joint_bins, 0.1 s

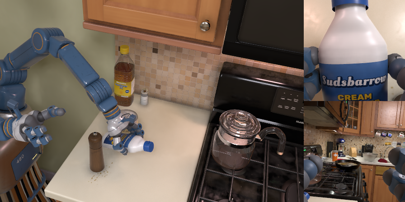R joints -70 23 -87 134 -19 -77 105, 519 -223 308, 92 10 37, 10 -99 2, 73, tips 0 -48 116, 15 48 118, -15 47 117. L joints -23 48 -3 70 -35 38 120, 676 -7 93, 57 -9 -82, -15 -99 0, 67, tips 0 45 116, 15 -45 117, -16 -45 118. Torso joints 100. Camera 978 -793 931, -22 76 -61, 94 32 6

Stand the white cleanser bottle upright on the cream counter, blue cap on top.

128 128 128 128 128 128 128 165 128 128 128 128 128 128 128 128 128 120 113 118 151 116 101 136 117 128 128 128 128 128 128 128 128 128 128
